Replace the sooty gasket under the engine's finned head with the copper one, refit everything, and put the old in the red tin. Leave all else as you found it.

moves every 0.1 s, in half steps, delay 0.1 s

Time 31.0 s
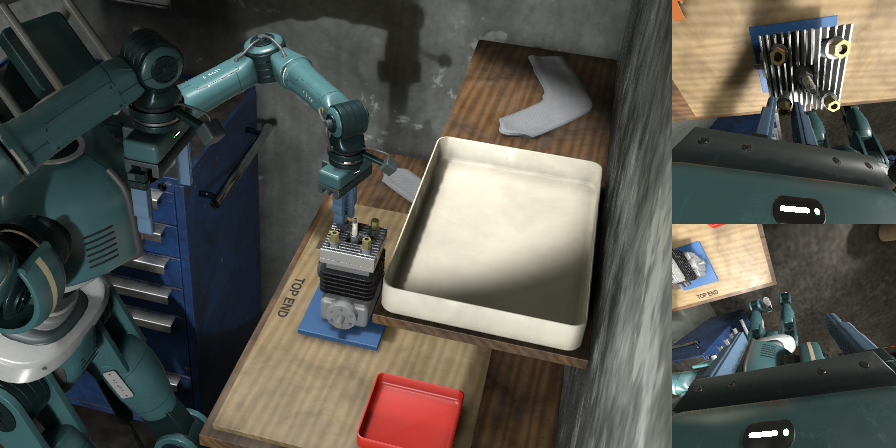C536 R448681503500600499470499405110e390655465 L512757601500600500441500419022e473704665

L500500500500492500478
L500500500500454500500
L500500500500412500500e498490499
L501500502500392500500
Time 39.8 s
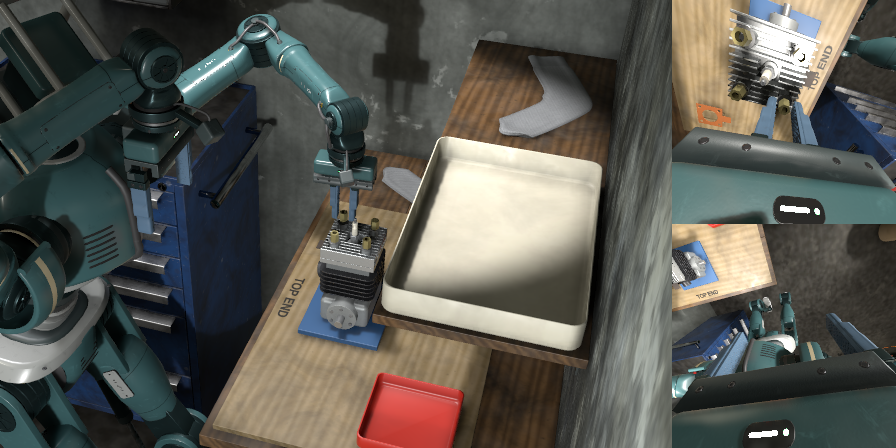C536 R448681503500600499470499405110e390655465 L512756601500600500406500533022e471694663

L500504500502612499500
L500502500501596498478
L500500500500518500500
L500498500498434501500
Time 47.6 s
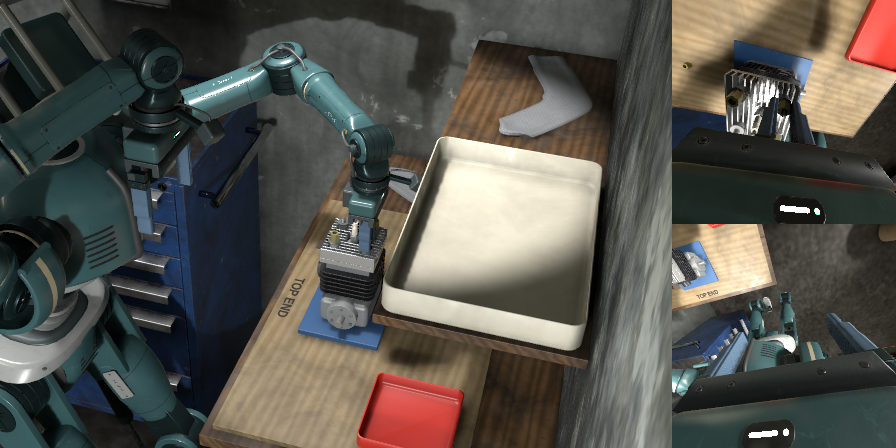C536 R448681503500600499470499405110e390655465 L522758582500600500471500404014e484700646

hold
hold
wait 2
L500500500500458500500
L500500500500416500500
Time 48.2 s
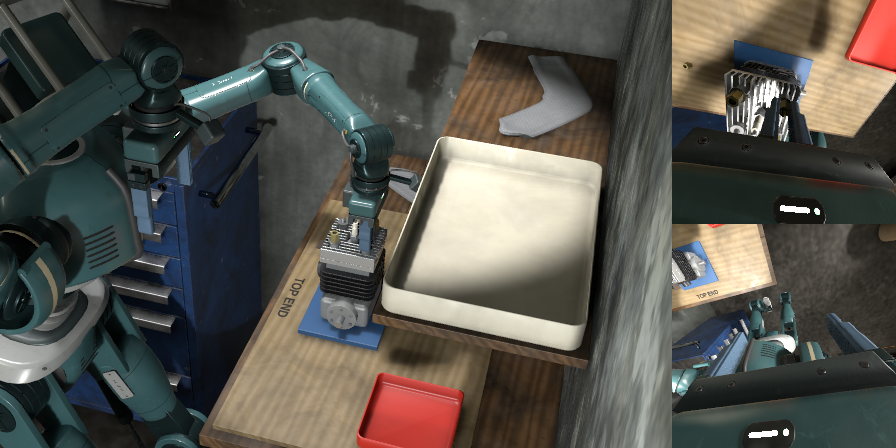C536 R448681503500600499470499405110e390655465 L522758582500600500475500403013e484700646

L502500499500400500500e498488499
L500500500498400501500
L500500500498400501500
L500500500499400502500
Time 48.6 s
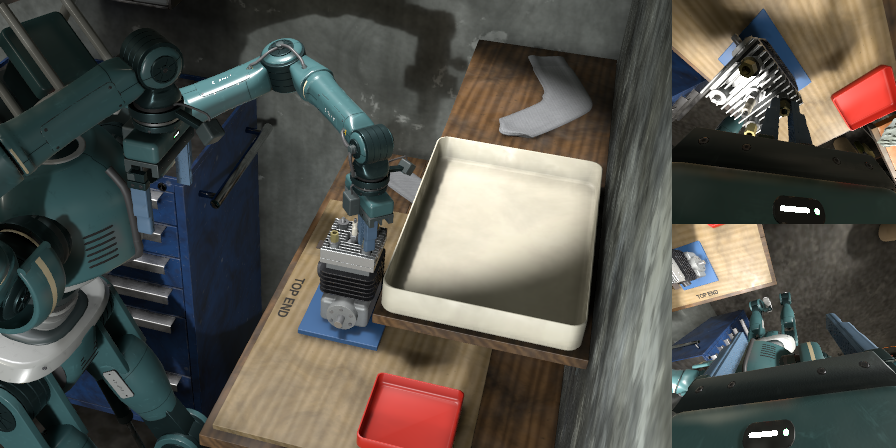C536 R448681503500600499470499405110e390654465 L522758582500600500547500411013e483698646

L500500500498400501500e497486497
L500500500498400501500
L500500500498400501500
L500500500498412501510
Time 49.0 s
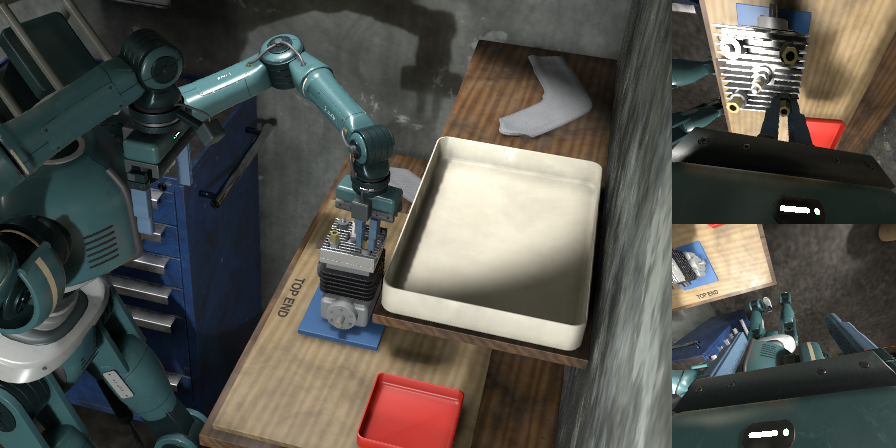C536 R448681503500600499470499405110e390655465 L522758582500600501594500467013e483696645

L500500500498478501509
L500500500498548501500e499504504
L500500500498582501500
L500498500499588498500
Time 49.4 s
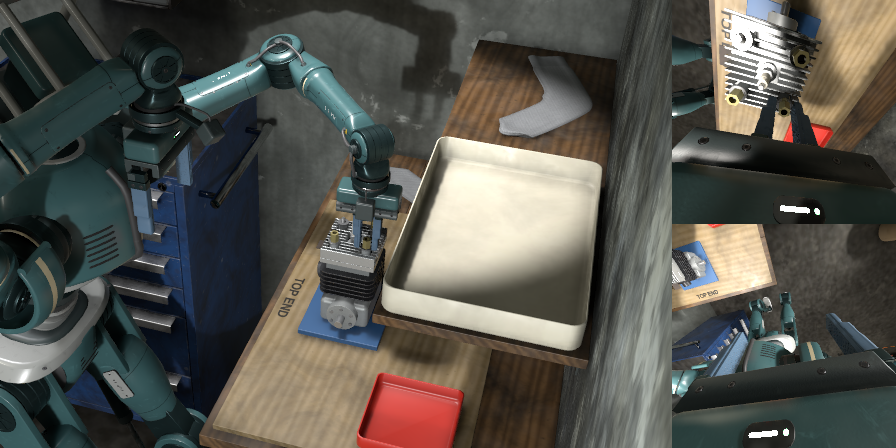C536 R448681503500600499470499405110e390655465 L522758582500600500595500468022e483696645

L500500500499588498500
L500500500500588500500e502504499
L500500500502588499500
L500500500502576499478
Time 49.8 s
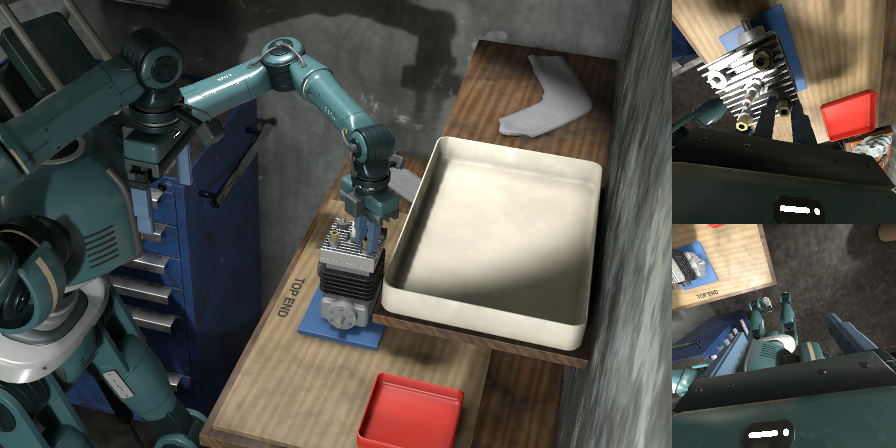C536 R448681503500600499470499405110e390655465 L522757582500600500555500416022e483698646

L500502500500516500500
L502500499498448501500
L500500500498418501500
L500500500500412500500e496486499
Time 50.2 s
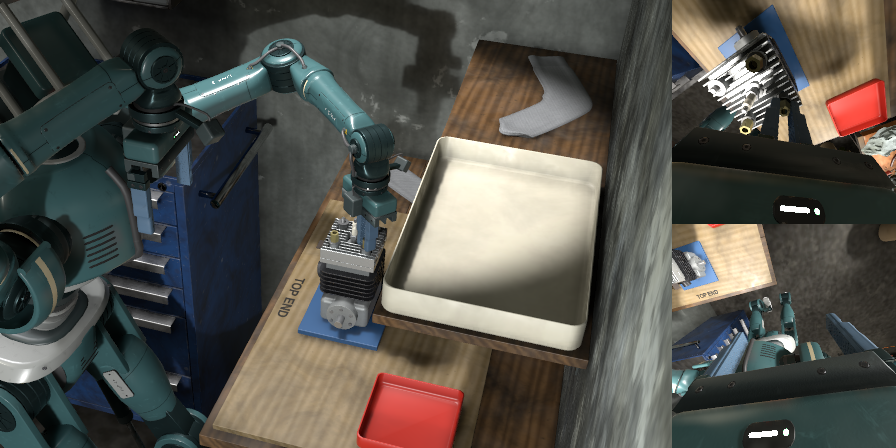C536 R448681503500600499470499405110e390655465 L522757582500600500558500418013e483698646

L500500500498412501500
L500500500498412501500
L500500500498412501500
L500500500498426501510e498490499
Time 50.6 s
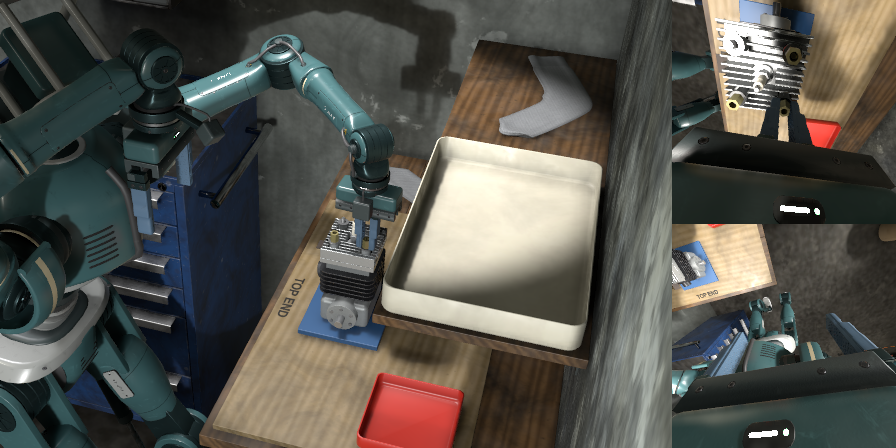C536 R448681503500600499470499405110e390655465 L522757582500600500596500471013e483696645

L500500500498492501509
L500500500498564501500
L500500500500600500500
L500500500500606500500e501506502
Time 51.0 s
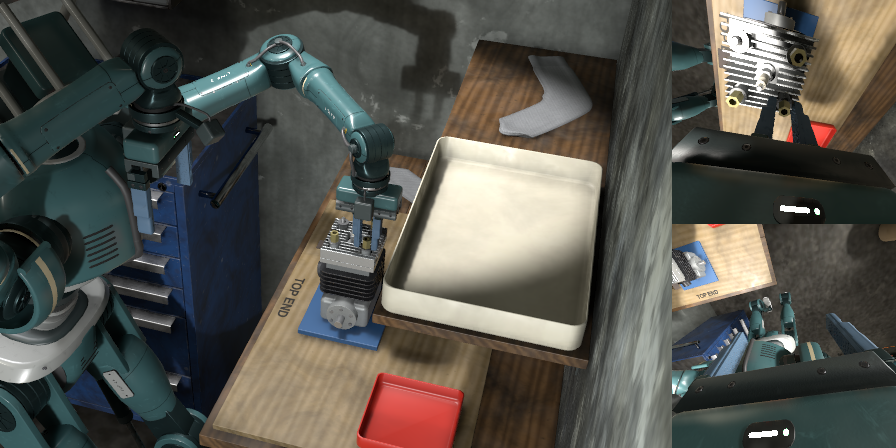C536 R448681503500600499470499405110e390654465 L522757582500600500592500462022e483696645

L500500500500606500500
L500498500499604498500
L501500502501604498500
L500502500502604499500
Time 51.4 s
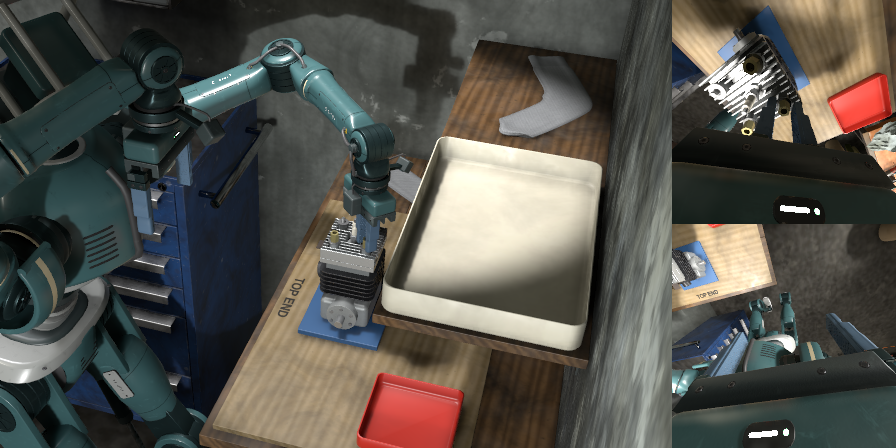C536 R448681503500600499470499405110e390655465 L522757582500600500537500407022e483698646

L500500500500604500500e502506499
L500500500500604500500
L500500500499604498500
L500500500500590500478
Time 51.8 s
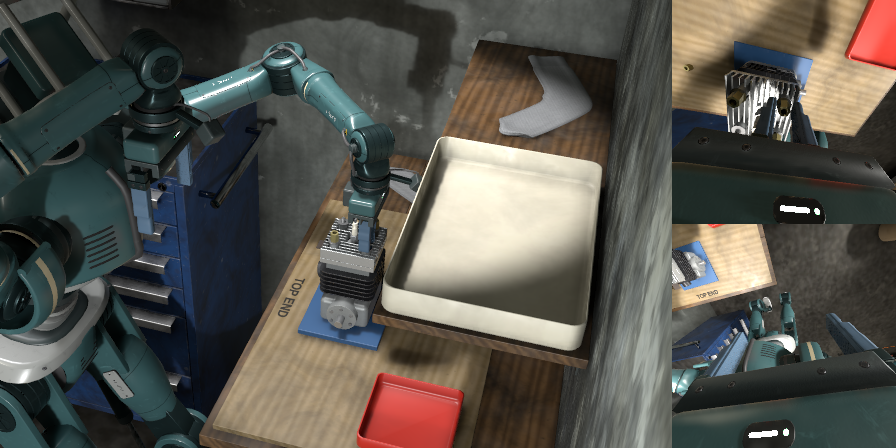C536 R448681503500600499470499405110e390655465 L522757582500600500460500408022e484700646

L500500500500518500500
L500500500500438500500e499488496
L500500500500402500500
L500500500500394500500
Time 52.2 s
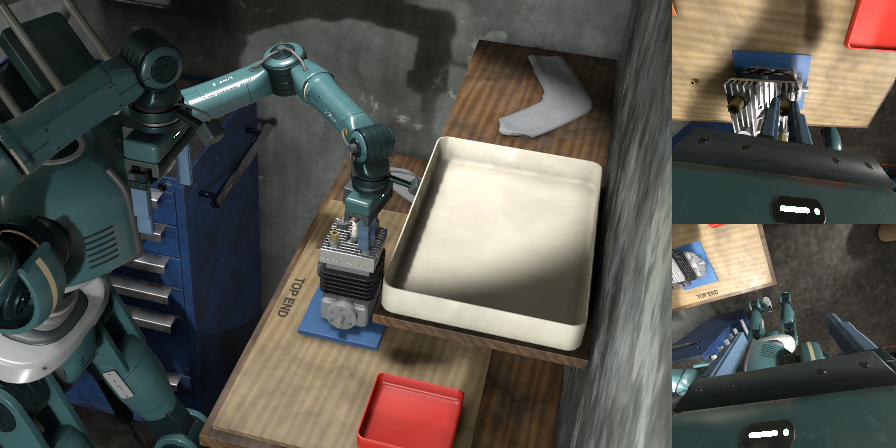C536 R448681503500600499470499405110e390655465 L522757582500600500465500406013e484701646

L500500500501394502500
L500500500499394502500e499490496
L500500500498396501500
L500500500498396501500
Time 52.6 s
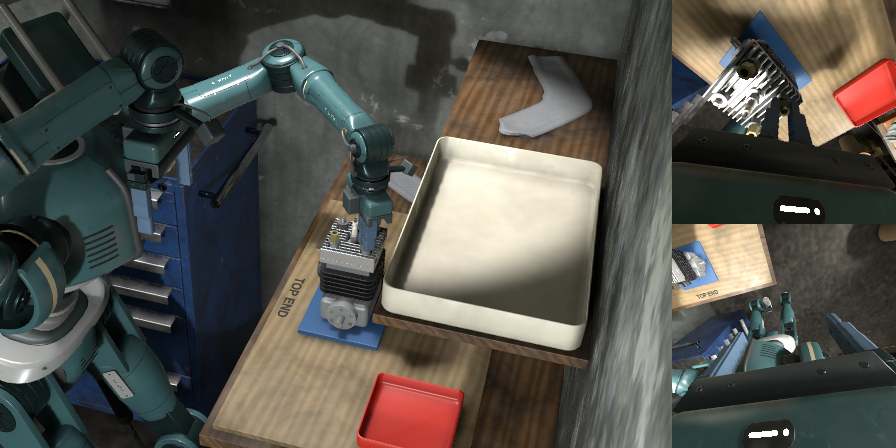C536 R448681503500600499470499405110e390655465 L522757582500600501542500409013e483699646

L500500500498396501500e498488499
L500500500498396501500
L500500500498394501500
L500500500498410501510
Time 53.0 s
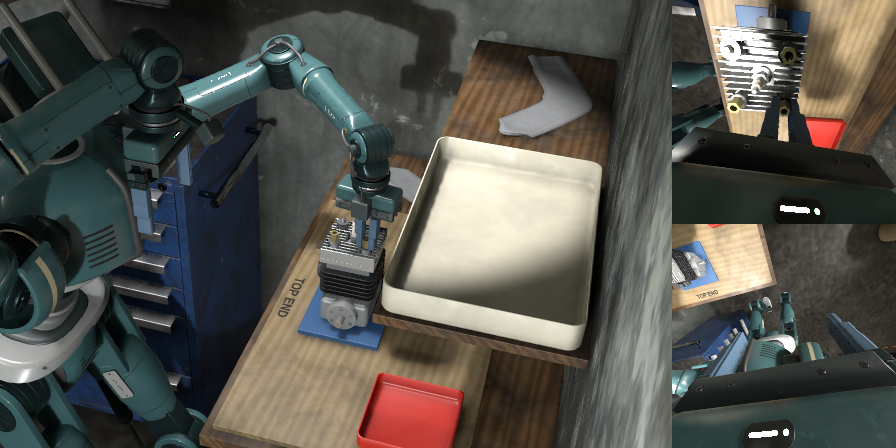C536 R448681503500600499470499405110e390654465 L522757582500600501594500466013e483696645

L500500500498484501509e497496503
L500500500498562501500
L500500500498598499500
L500500500499604498500
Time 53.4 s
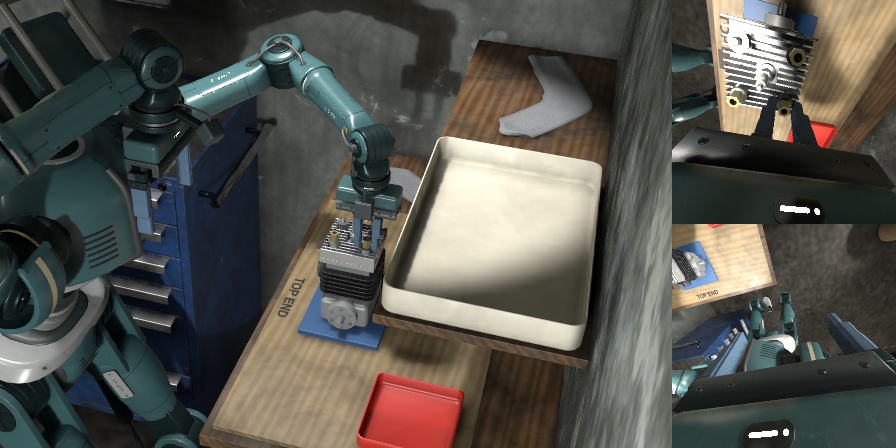C536 R448681503500600499470499405110e390655465 L522757582500600500592500461022e483696645

L500502500500604500500e502506499
L500500500500606500500
L500500500500604500500
L500500500502604499500
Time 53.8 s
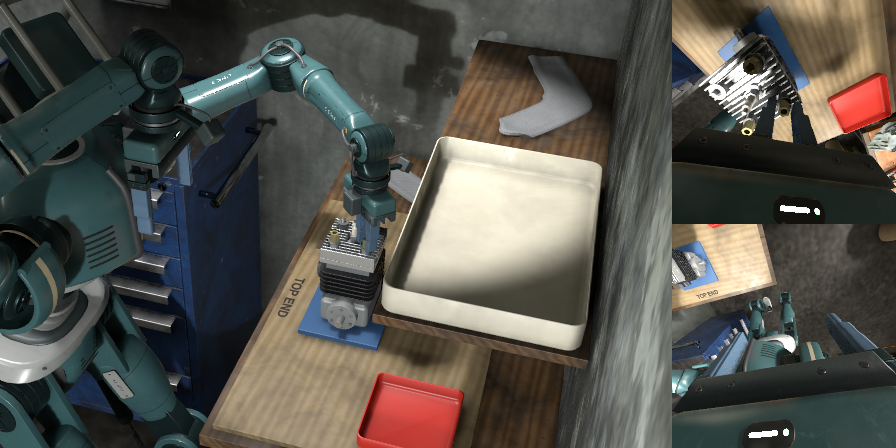C536 R448681503500600499470499405110e390655465 L522757582500600500537500407022e483698646

L500500500501604498500
L500500500499604498500e501504502
L500500500500606500500
L502500499500592500478
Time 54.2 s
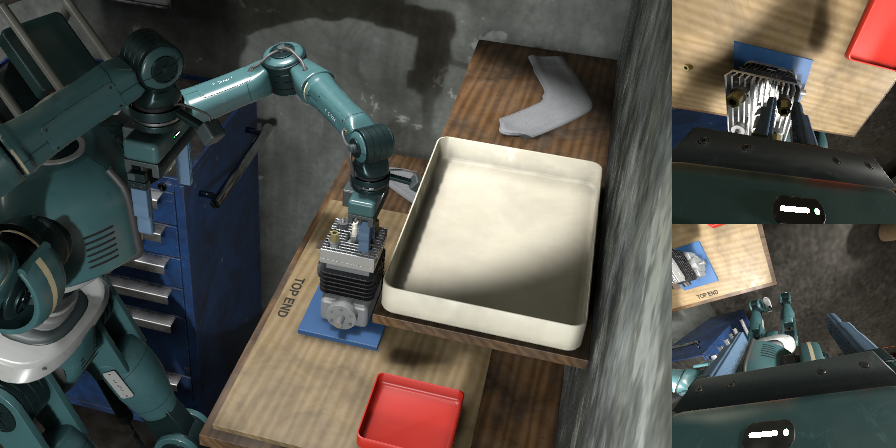C536 R448681503500600499470499405110e390655465 L522757582500600500460500408022e484700646

L500500500500516500500
L500500500500438500500
L500500500500402500500e497484497
L500500500500396500500
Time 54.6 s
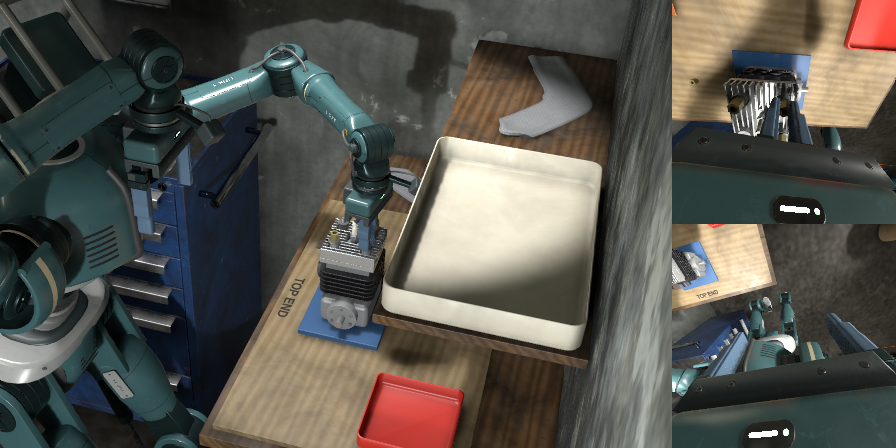C536 R448681503500600499470499405110e390655465 L523757582500600500464500407013e484701646

L500500500501394502500
L500500500499394502500
L500500500498394501500
L500500500498396501500e496488501
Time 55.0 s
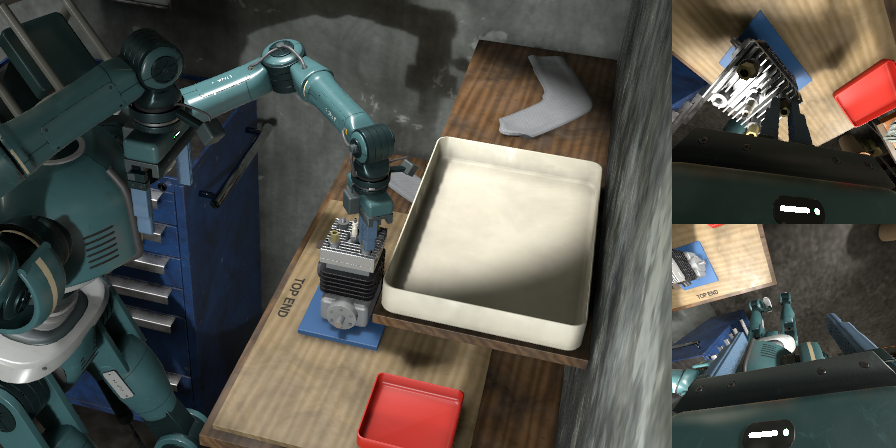C536 R448681503500600499470499405110e390655465 L523757582500600500542500409013e483699646

L500500500498396501500
L500500500498396501500
L500500500498394501500
L499500498498402501500e495484497
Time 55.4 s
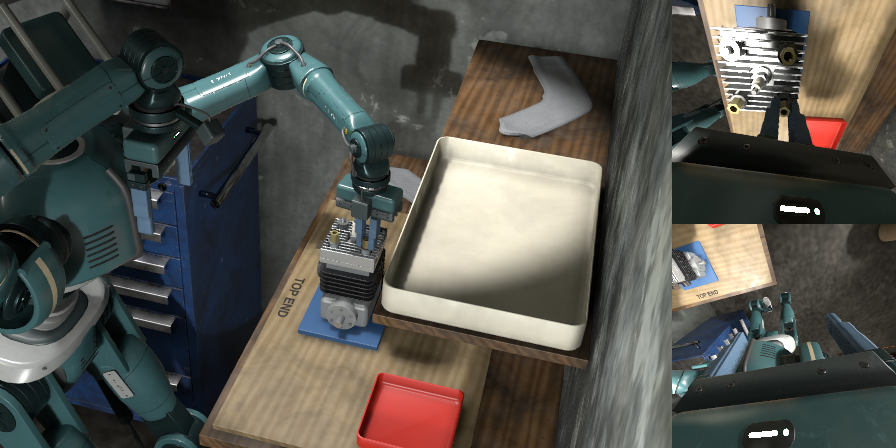C536 R448681503500600499470499405110e390655465 L522757582500600500594500465013e483696645

L500500500498438501500
hold
hold
hold
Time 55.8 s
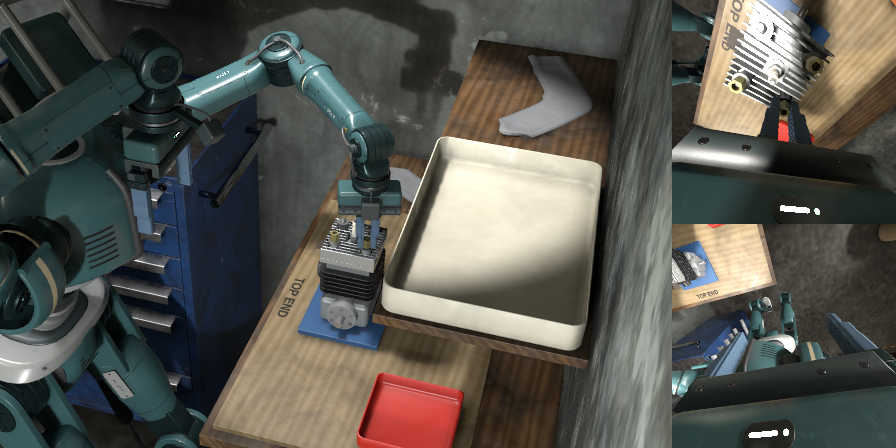C536 R448681503500600499470499405110e390655465 L522757582500600500600500502013e482694645

L500500500500544500510
L500500500500588500509
L500500500500604500500
L500500500499604498500
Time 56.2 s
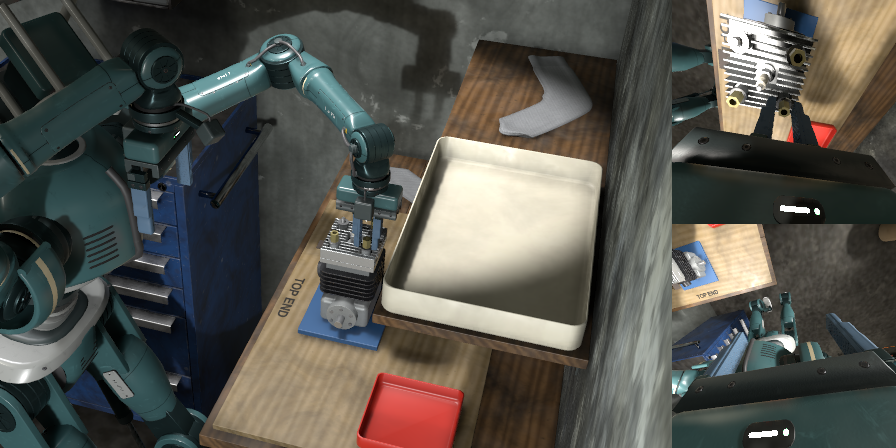C536 R448681503500600499470499405110e390655465 L522757582500600500592500461022e483696645

L500500500499604498500e502508501
L500500500500606500500
L500500500500604500500
L500500500500604500500
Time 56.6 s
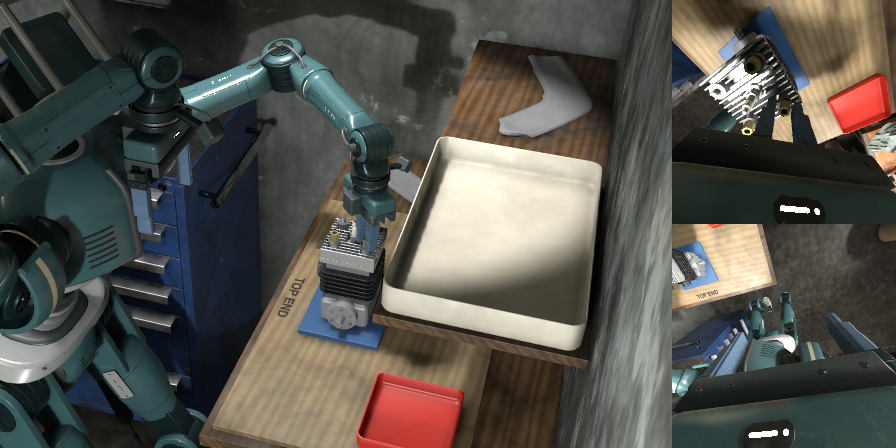C536 R448681503500600499470499405110e390655465 L522757582500600500537500407022e483698646

L500500500502604499500e502506499
L500500500501606498500
L500500500499606498500
L500500500500590500478e502506499
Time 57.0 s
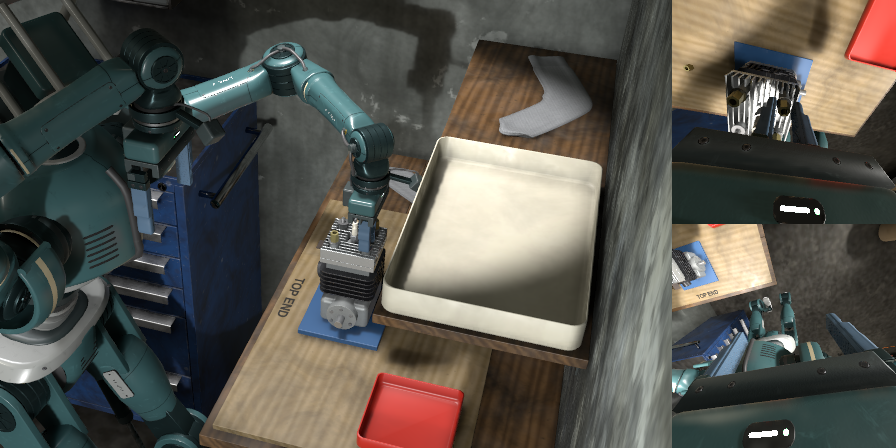C536 R448681503500600499470499405110e390655465 L522757582500600500460500408022e484700646

L500500500500518500500
L499500498500440500500
L500500500501402502500e499488496
L500500500501394502500
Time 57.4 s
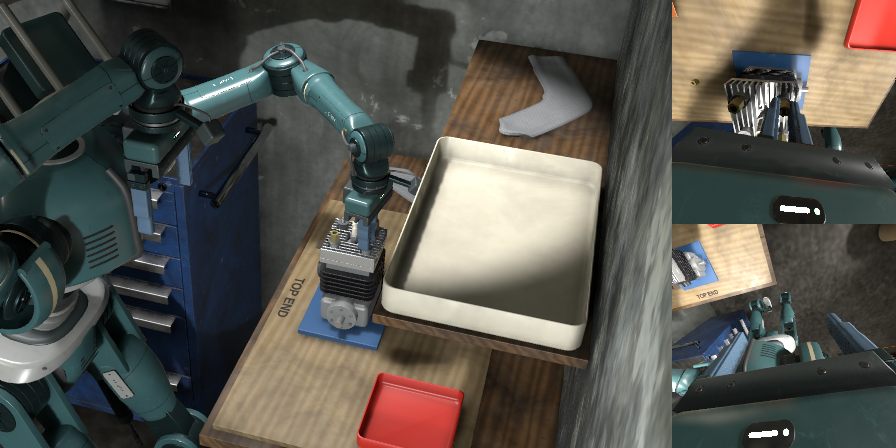C536 R448681503500600499470499405110e390655465 L522757582500600500464500407013e484701646

L500500500501394502500
L500500500499396502500
L500500500498396501500e497486497
L500500500498394501500
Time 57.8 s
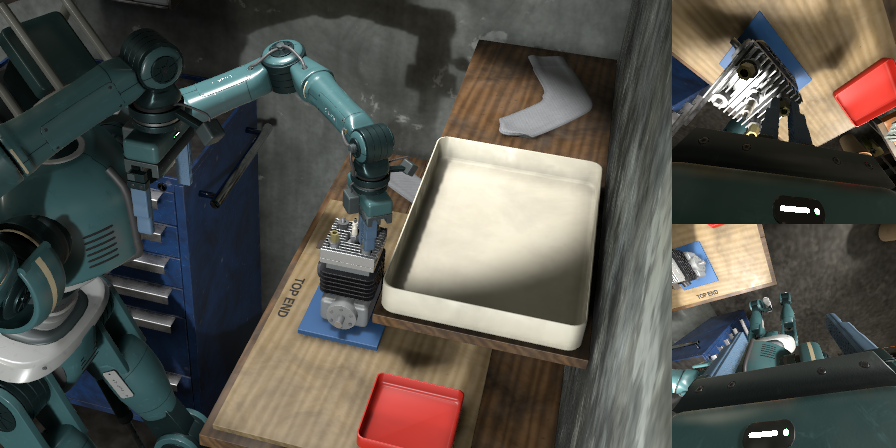C536 R448681503500600499470499405110e390654465 L522757582500600500541500409013e483699646

L500500500498394501500
L500500500498396501500
L500500500498396501500e496488499
L500500500496410501510
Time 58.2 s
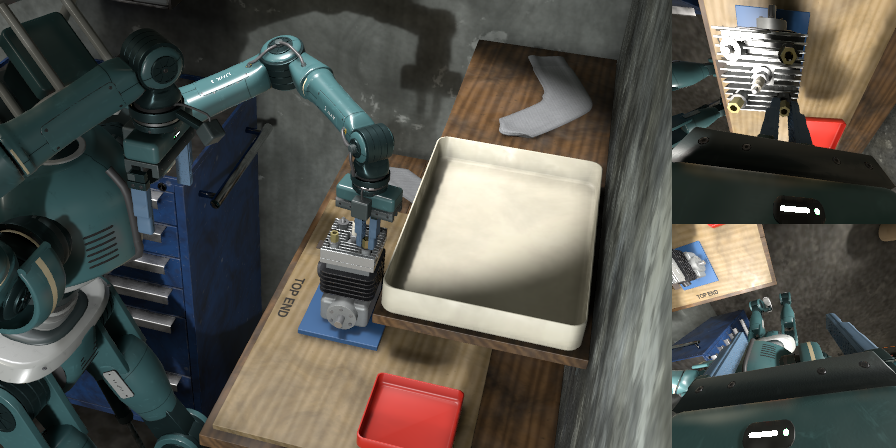C536 R448681503500600499470499405110e390655465 L522757582500600501594500465013e483696645

L500500500498482501509
L500500500498562501500
L500500500500598500500
L500500500499604498500e501506504
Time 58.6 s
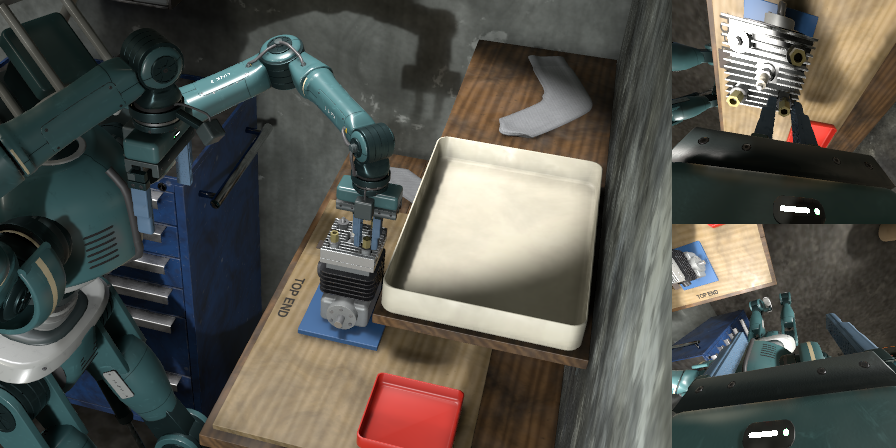C536 R448681503500600499470499405110e390655465 L522757582500600500592500461022e483696645

L500500500499604498500
L500500500500604500500
L500502500500606500500
L502500499502606499500e502506499
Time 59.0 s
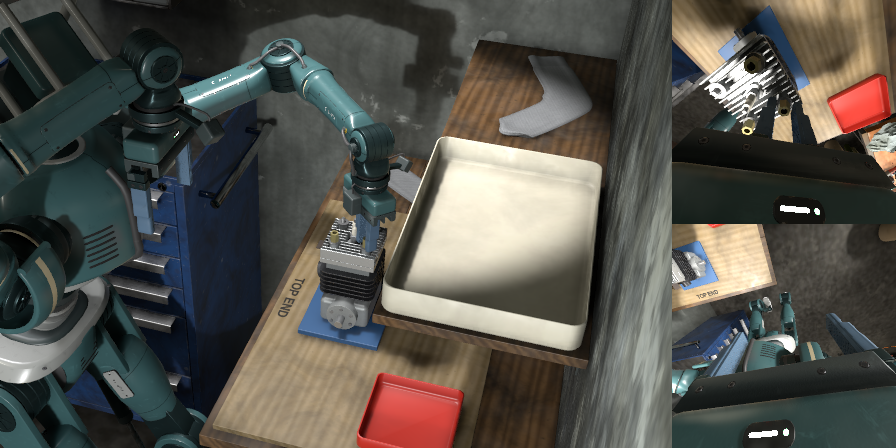C536 R448681503500600499470499405110e390655465 L522757582500600500537500407022e483698646

L500500500501604498500
L500500500499606498500
L500500500500604500500
L500500500502590499478e501502498
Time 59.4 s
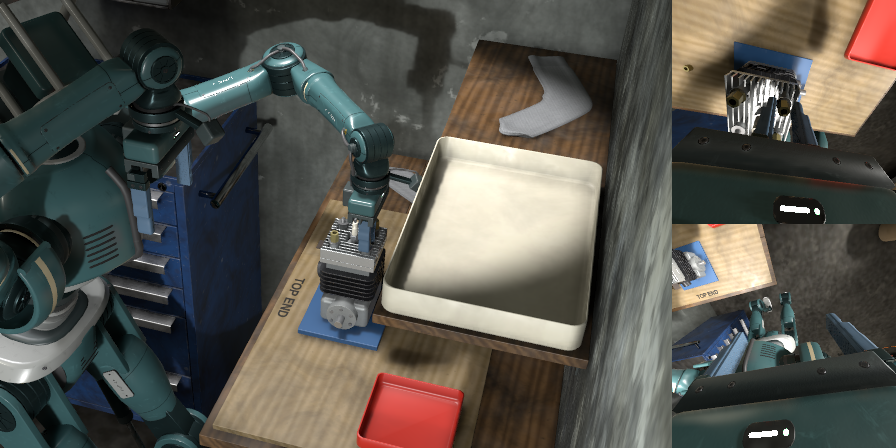C536 R448681503500600499470499405110e390655465 L522757582500600500460500408022e484701646

L500500500502518499500
L500498500500438500500
L500498500498402501500
L500498500498394501500e498488499
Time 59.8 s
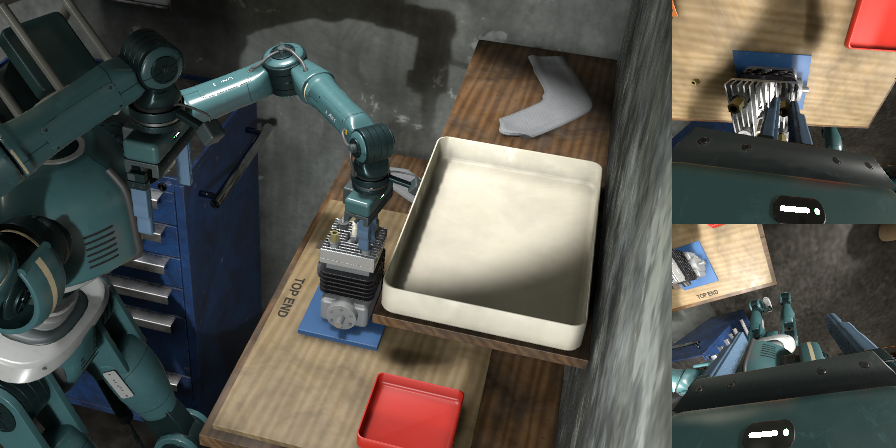C536 R448681503500600499470499405110e390655465 L522757582500600500465500407013e484701646

L500498500498394501500
L500498500498396501500
L500498500498396501500
L500500500498394501500e496486499
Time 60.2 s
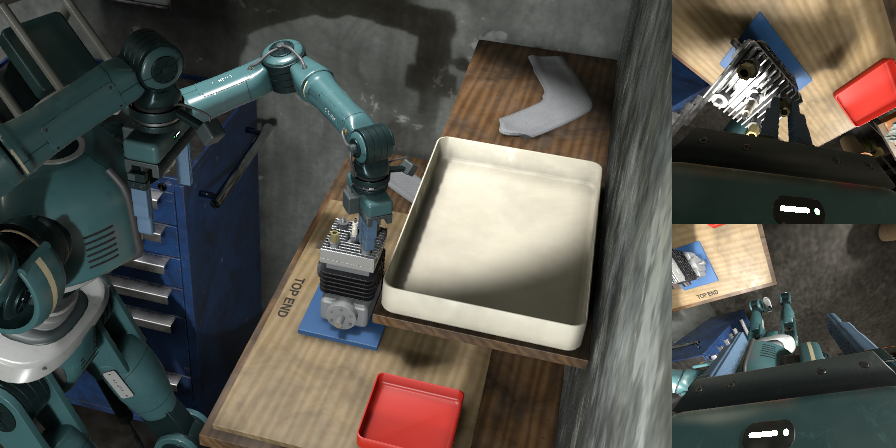C536 R448681503500600499470499405110e390655465 L522757582500600501541501409013e483699646

L500500500496394501500
L500500500496394501500
L500498500498396501500
L500498500498410501510
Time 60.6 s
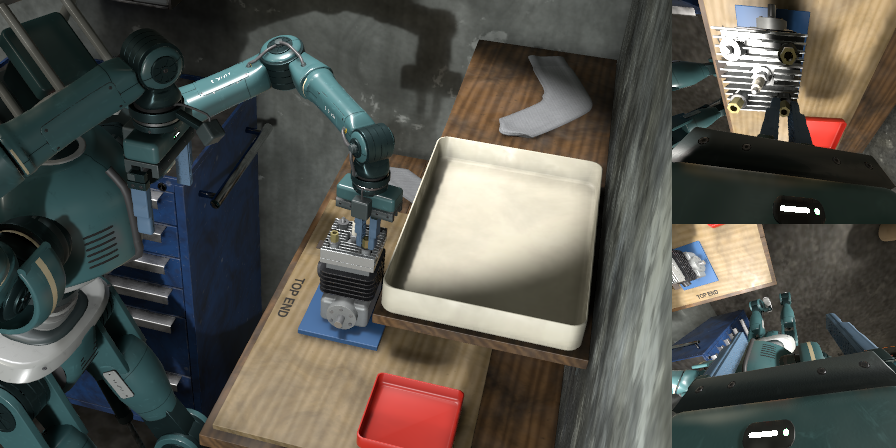C536 R448681503500600499470499405110e390655465 L522757582500600501594500466013e483696645

L500500500498484501509e498494501
L500500500498562501500
L499500498499598498500
L500500500499604498500
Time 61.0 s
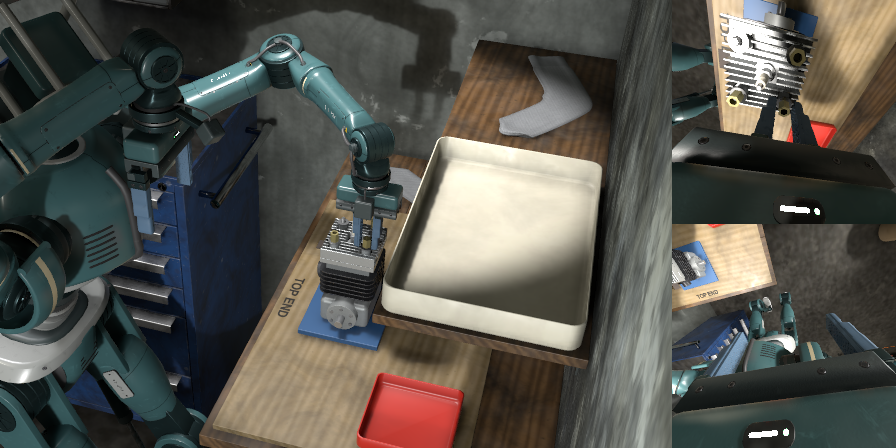C536 R448681503500600499470499405110e390655465 L523757582500600500592500461022e483696645

L500500500500606500500
L500500500500604500500e502506499
L500500500502606499500
L500500500501606498500
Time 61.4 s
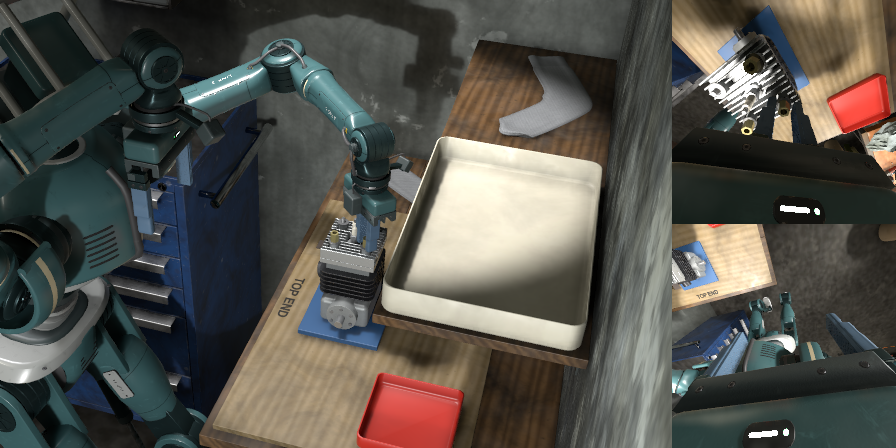C536 R448681503500600499470499405110e390655465 L523757582500600500537500407022e483698646

L500502500500604500500
L501500502500604500500e501506502
L500500500502604499500
L500498500501590498478
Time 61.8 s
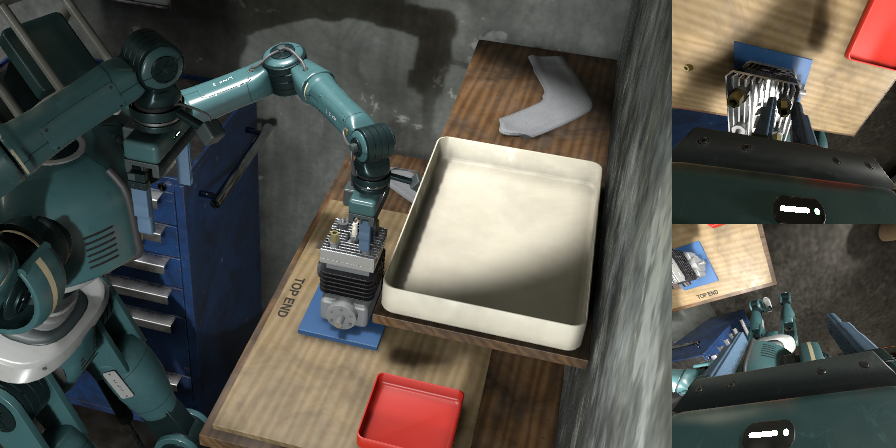C536 R448681503500600499470499405110e390655465 L523757582500600500460500408022e484700646

L500500500500518500500
L500500500498438501500
L500502500500402500500e498488499
L500500500501394502500
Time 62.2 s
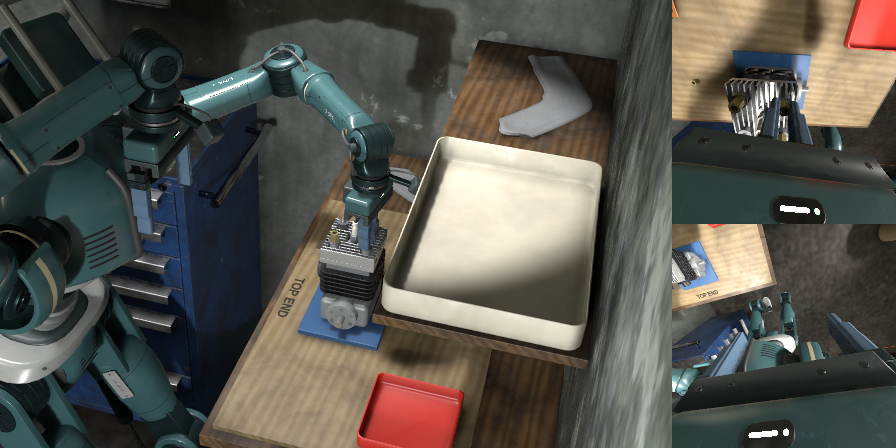C536 R448681503500600499470499405110e390655465 L522757582500600500464500407013e484701646

L500500500499394502500
L500500500498394501500e496490501
L500502500498396501500
L500502500498394501500
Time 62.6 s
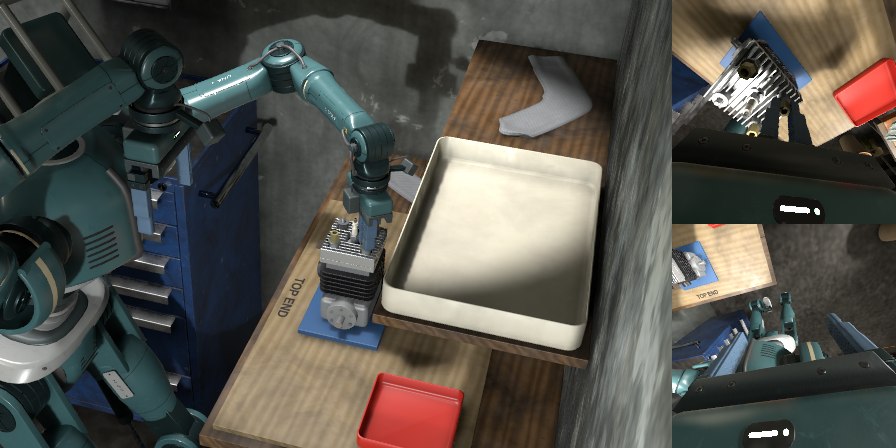C536 R448681503500600499470499405110e390655465 L522757582500600501541501409013e483699646

L500502500498394501500e498488499
L500502500498396501500
L500502500498396501500
L500502500498402501500
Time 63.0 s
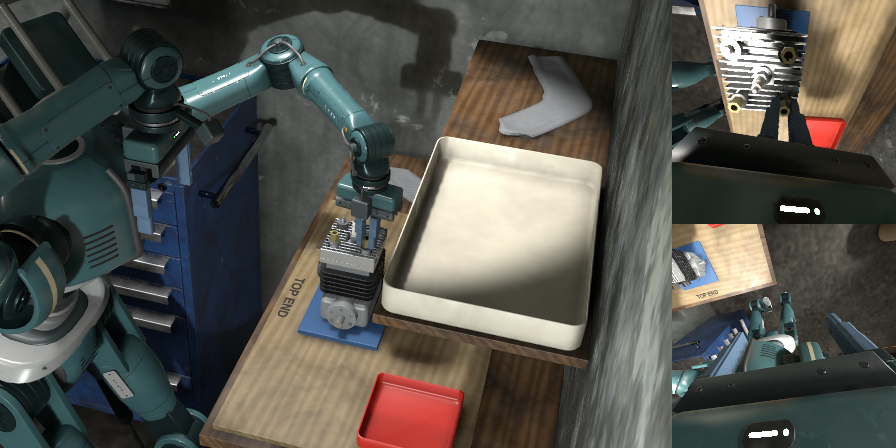C536 R448681503500600499470499405110e390655465 L522757582500600500594500466013e483696645

L500502500498438501500
hold
hold
hold
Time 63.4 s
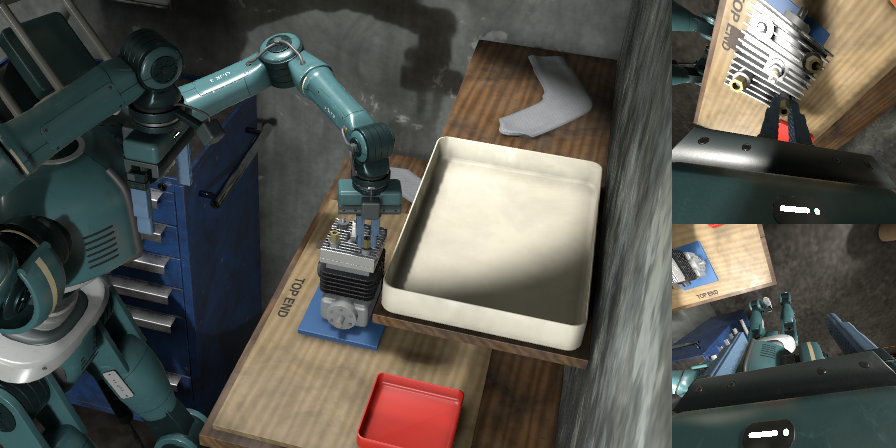C536 R448681503500600499470499405110e390655465 L522757582500600501600500502013e483695645

L500502500498544501510e499500502
L500502500500588500509
L500502500499606498500
L500498500499606498500
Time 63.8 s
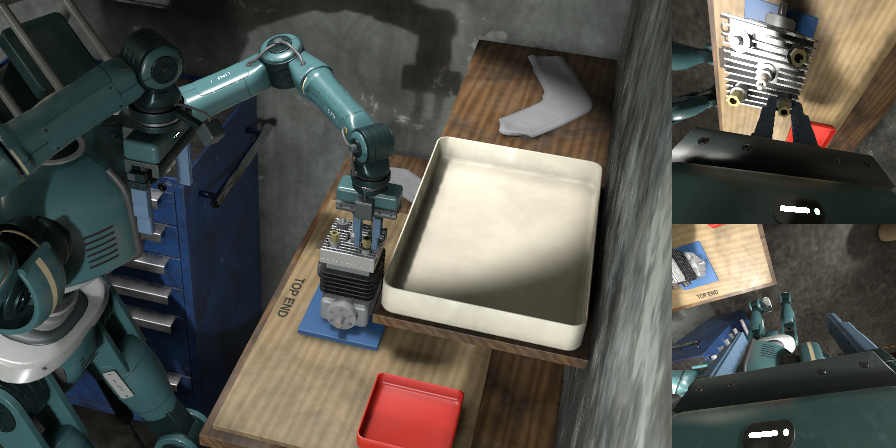C536 R448681503500600499470499405110e390655465 L522757582500600501592500462022e483696645

L500498500500606500500
L500500500500606500500e502506499
L500502500500604500500
L500500500500604500500
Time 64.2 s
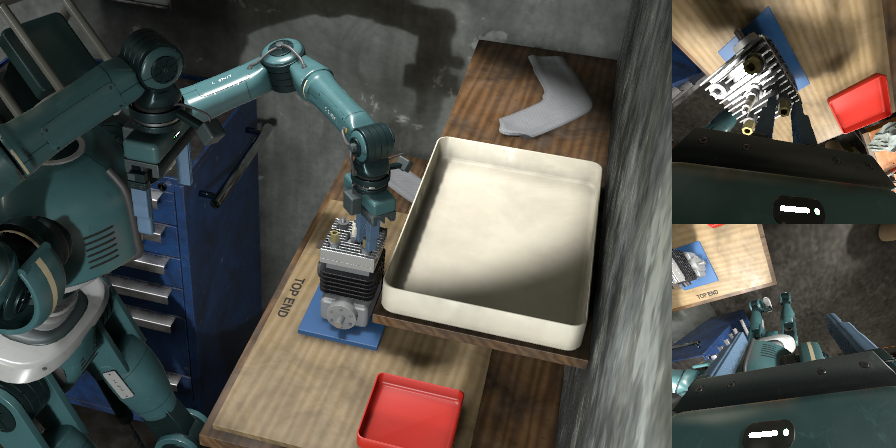C536 R448681503500600499470499405110e390655465 L522757582500600500537500407022e483698646

L500500500502606499500
L502500499501604498500e502504499
L500500500500606500500
L500498500500590500478
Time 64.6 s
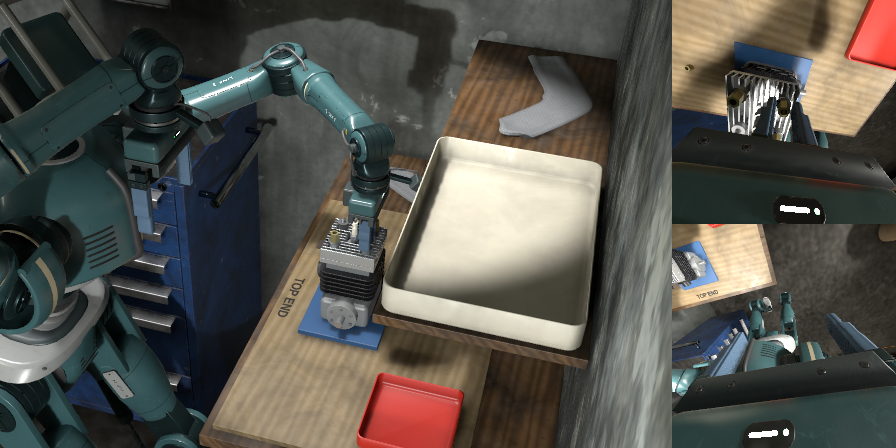C536 R448681503500600499470499405110e390655465 L523757582500600500460500408022e484700646

L500500500500516500500
L500500500500438500500
L500500500500402500500e498488499
L500500500500396500500
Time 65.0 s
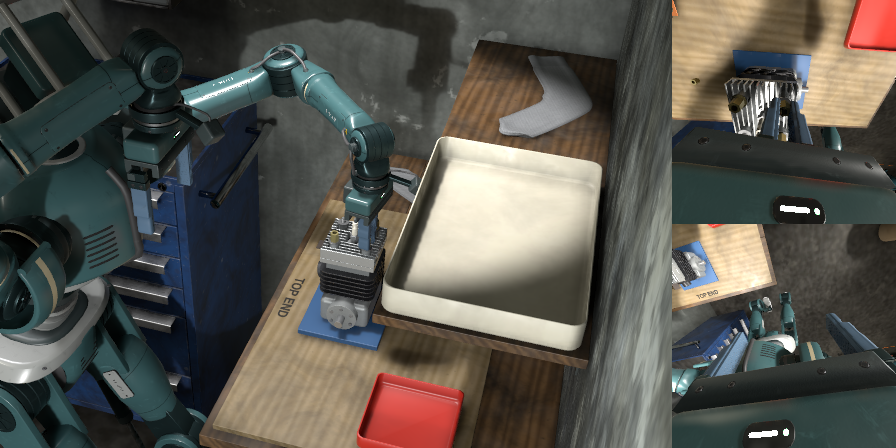C536 R448681503500600499470499405110e390655465 L523757582500600500465500406013e484701646

L500500500498396501500
L500500500498396501500e498490499
L500500500498394501500
L500500500498396501500
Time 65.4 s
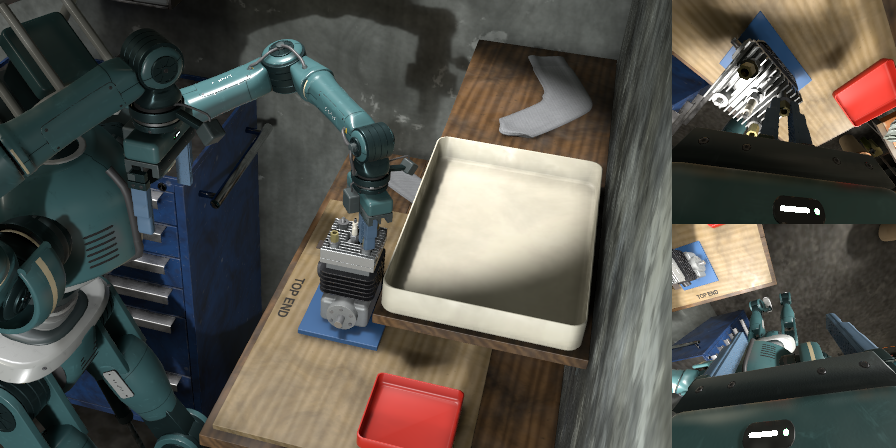C536 R448681503500600499470499405110e390655465 L523757582500600500542500409013e483699646

L500500500498396501500e498488499
L500502500498394501500
L500502500498394501500
L499502498498410501510
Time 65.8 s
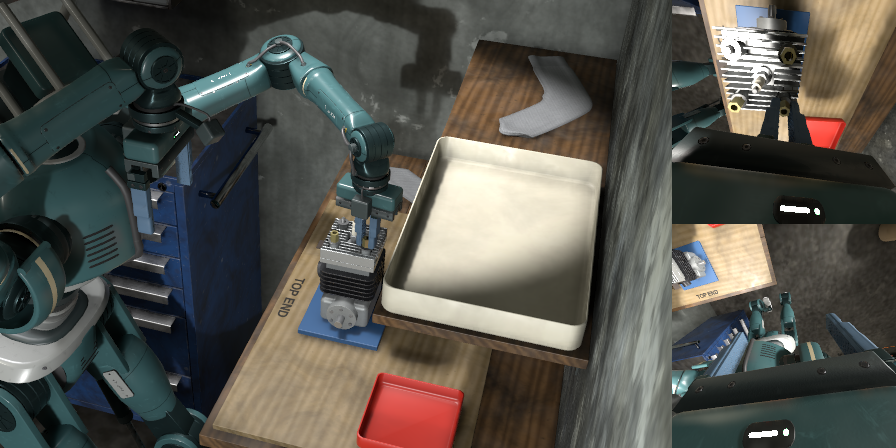C536 R448681503500600499470499405110e390654465 L522757582500600501594500466013e483696645

L499502498498484501509e498496501
L500500500498560501500
L500498500499598498500
L500500500499604498500
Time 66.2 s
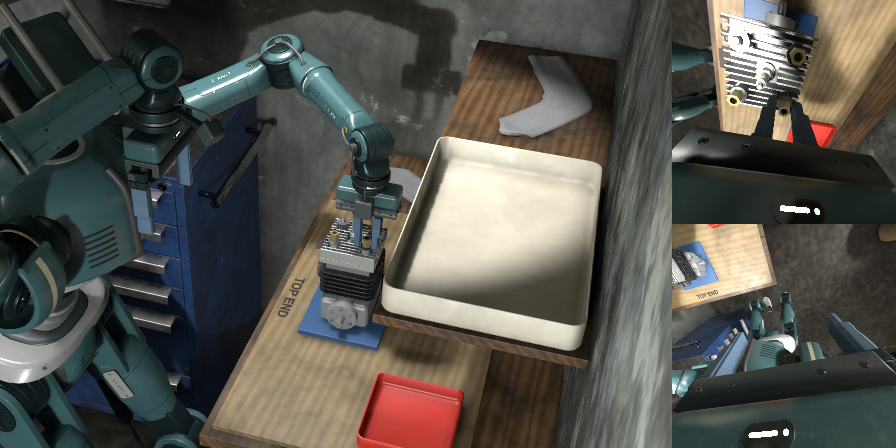C536 R448681503500600499470499405110e390655465 L522757582500600500592500462022e483696645

L500500500500606500500e502506499
L500500500500604500500
L500500500500604500500
L501500502502606499500
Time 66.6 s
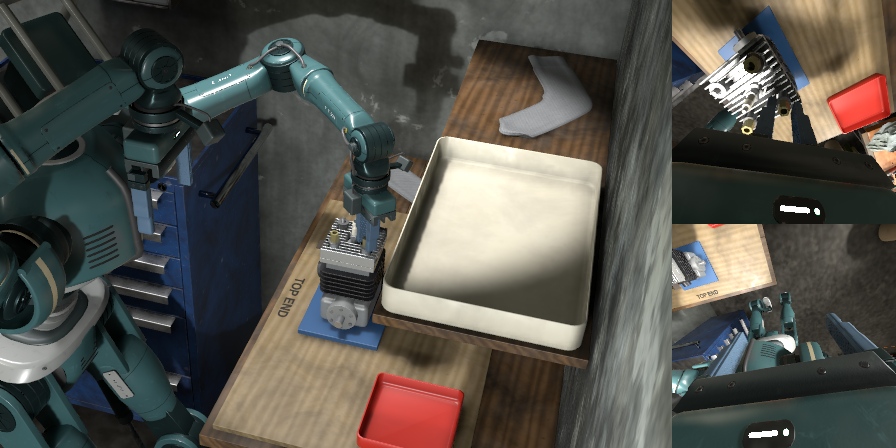C536 R448681503500600499470499405110e390655465 L522757582500600500538500407022e483698646

L502500501501606498500
L500500500499606498500e501504502
L500500500500604500500
L500500500502592499478
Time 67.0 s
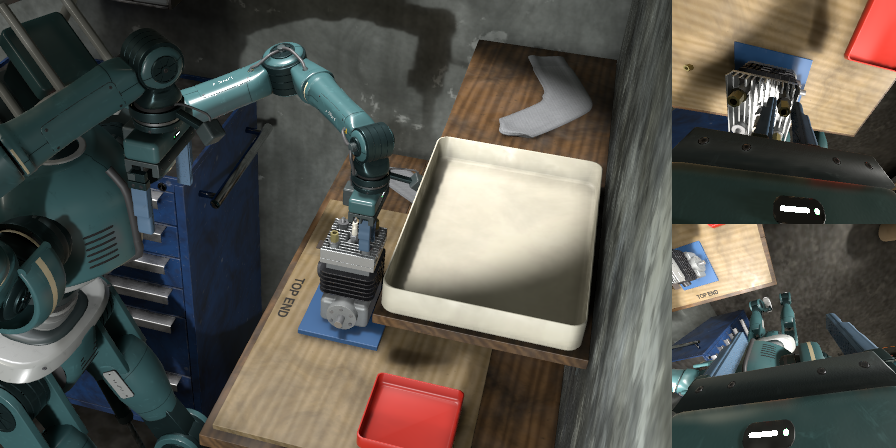C536 R448681503500600499470499405110e390655465 L522757582500600500460500408022e484700646

L500500500500518500500
L499500498500438500500
L500500500500402500500e498488499
L500500500498396501500
